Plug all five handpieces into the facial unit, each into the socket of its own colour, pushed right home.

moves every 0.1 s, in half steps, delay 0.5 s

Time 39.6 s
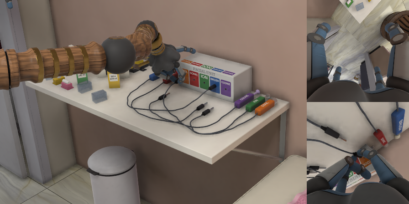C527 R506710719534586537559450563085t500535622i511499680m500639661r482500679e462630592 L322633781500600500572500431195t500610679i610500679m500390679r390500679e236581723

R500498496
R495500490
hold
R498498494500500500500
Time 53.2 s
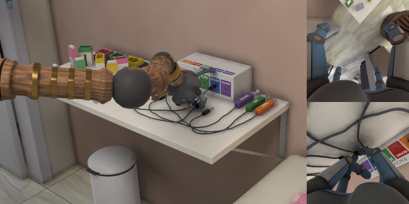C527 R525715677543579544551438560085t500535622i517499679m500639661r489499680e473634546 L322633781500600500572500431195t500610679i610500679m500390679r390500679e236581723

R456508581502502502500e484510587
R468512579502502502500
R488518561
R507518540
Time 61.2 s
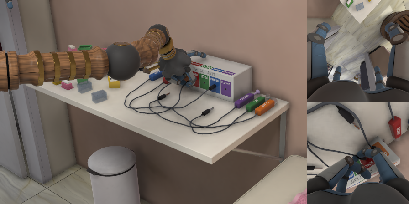C527 R515712710534587536560450563085t500535622i511500673m500639661r489500673e465632584 L322633781500600500572500431195t500610679i610500679m500390679r390500679e236581723

R509494507
R519492519500500498500
R526492524
R528492528
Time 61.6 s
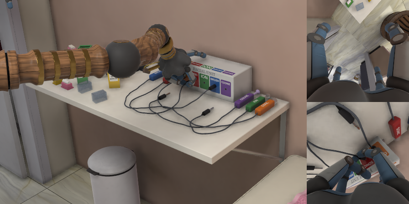C527 R515712710534587536560450563085t500535622i511500673m500639661r489500673e465631584 L322633781500600500572500431195t500610679i610500679m500390679r390500679e236581723

R524494520i488508492r512509492
R513494509r513509492
Ri488511493
hold
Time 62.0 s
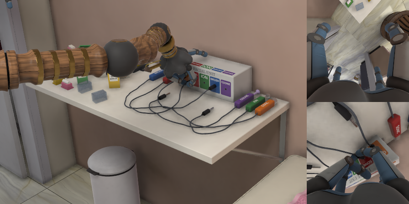C527 R518711712534587536559451563085t500535622i511493672m500639661r489492672e463631589 L322633781500600500572500431195t500610679i610500679m500390679r390500679e236581723

R502496498
R493498488
R487500483
R485498481
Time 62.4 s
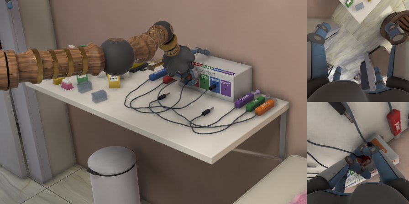C527 R519711714534587535560451563085t500535622i511489672m500639661r489489672e461632592 L322633781500600500572500431195t500610679i610500679m500390679r390500679e237581723

R489496485i488502492r514502491
Ri487498491
Rr513497491
R494494494
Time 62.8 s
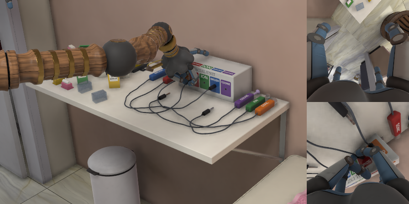C527 R518712713535587536559450563085t500535622i511497672m500639661r489497673e463632588 L322634782500600500572500431195t500610679i610500679m500390679r390500679e237581723

Ri507500500r493500500
hold
Rr493501500
Ri508500501r492501501
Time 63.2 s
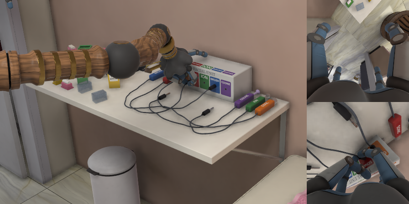C527 R517712712535586536559450563085t500535622i511501673m500639661r490500673e464632586 L322633781500600500572500431195t500610679i610500679m500390679r390500679e236581723

Ri508500504r492500504
Ri503500503r497500503
Ri499500502r501500502
Ri498500501r502500501
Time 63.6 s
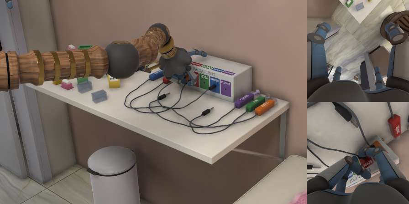C527 R516711711535586536559450563085t500535622i517501673m500639661r484500672e464632585 L322633781500600500572500431195t500610679i610500679m500390679r390500679e236581723

Ri500500502r501500502
Rr499500502
Ri501500502r499500502
hold
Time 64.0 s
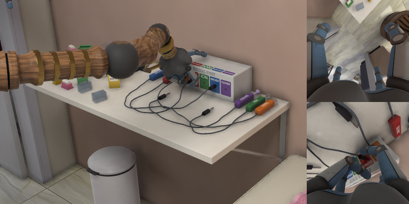C527 R516711711535587536559450563085t500535622i522500676m500639661r478500676e464632585 L322633781500600500572500431195t500610679i610500679m500390679r390500679e236581723

hold
R487478483e505488488
R477458464e517474463
R489452437e526472440
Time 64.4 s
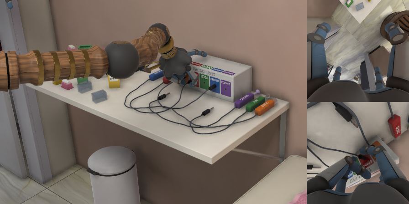C527 R516711711535587536559450563085t500535622i522501678m500639661r478500678e464632585 L322633781500600500572500431195t500610679i610500679m500390679r390500679e236581723

R506460415e529476426
R529476406e524490420
R547494402e519502424
R555502404e513506425
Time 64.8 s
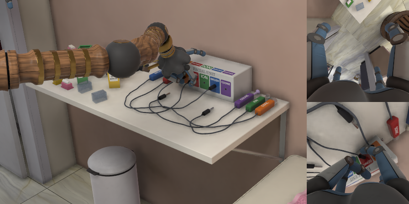C527 R514707708535586536559450563085t500535622i523501679m500639661r478500679e467629581 L322633781500600500572500431195t500610679i610500679m500390679r390500679e236581723

R553506404e511506431
R545514408e507510433
R536526415e504518442
R520536438e499524458
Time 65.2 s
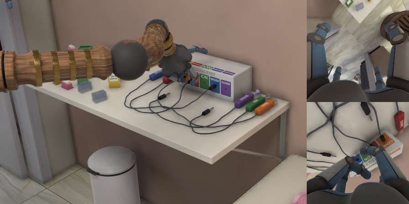C527 R519702689535586537559449563085t500535622i523501679m500639661r478500679e473625562 L322633781500600500572500431195t500610679i610500679m500390679r390500679e236581723

R501542464e499526484
R495530484
hold
hold
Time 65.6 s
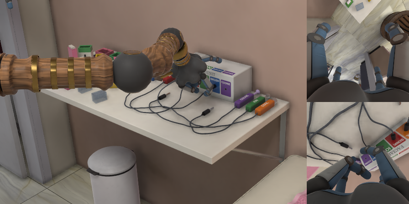C527 R529705670535586536559450563085t500535622i523501679m500639661r478500679e474627545 L322633781500600500572500431195t500610679i610500679m500390679r390500679e236581723

hold
R500520498502500504500
R502544500504500506500
R502544500
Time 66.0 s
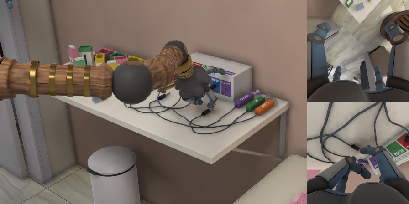C527 R529712665535586536559450563085t500535622i522501679m500639661r478500679e474630541 L322633781500600500572500431195t500610679i610500679m500390679r390500679e236581723

R498530500
R498512498t500500499
hold
Ri500499500r499497501
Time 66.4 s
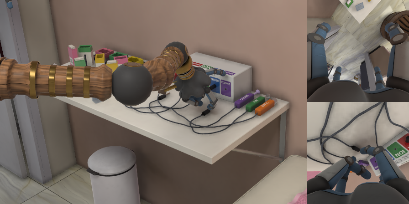C527 R529716666533587538560450562085t500535622i522501679m500639661r478500679e474634542 L322633781500600500572500431195t500610679i610500679m500390679r390500679e236581723

Rr498496501
Ri493500499r498497501
Rt500500501i493500500r507497500
Ri493500499
